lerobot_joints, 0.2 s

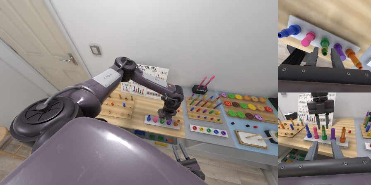R joints 23 62 -113 113 55 9 -144, 303 -104 143, 71 67 -22, 69 -73 0, 33. L joints 77 16 -108 85 -68 -10 22, 438 34 104, -1 0 -100, 68 -73 -1, 32. Torso joints 886. Base. Head 34 53. Camera 117 39 769, 50 34 -80, 55 -83 0
{"right_j1.pos": 23.4, "right_j2.pos": 62.4, "right_j3.pos": -113.4, "right_j4.pos": 113.0, "right_j5.pos": 55.2, "right_j6.pos": 9.5, "right_j7.pos": -144.1, "right_grip.pos": 30, "left_j1.pos": 77.4, "left_j2.pos": 15.7, "left_j3.pos": -107.6, "left_j4.pos": 85.2, "left_j5.pos": -68.0, "left_j6.pos": -9.9, "left_j7.pos": 22.3, "left_grip.pos": 29, "t1.pos": 886.4, "forward.pos": 0.0, "left.pos": 0.0, "turn_left.pos": 0.0, "pan.pos": 33.6, "tilt.pos": 52.8}

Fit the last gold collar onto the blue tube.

{"right_j1.pos": 23.4, "right_j2.pos": 62.4, "right_j3.pos": -113.4, "right_j4.pos": 112.9, "right_j5.pos": 55.2, "right_j6.pos": 9.5, "right_j7.pos": -144.1, "right_grip.pos": 30, "left_j1.pos": 78.6, "left_j2.pos": 16.3, "left_j3.pos": -106.6, "left_j4.pos": 86.8, "left_j5.pos": -69.6, "left_j6.pos": -9.3, "left_j7.pos": 23.2, "left_grip.pos": 29, "t1.pos": 886.4, "forward.pos": 0.0, "left.pos": 0.0, "turn_left.pos": 0.0, "pan.pos": 33.6, "tilt.pos": 52.8}
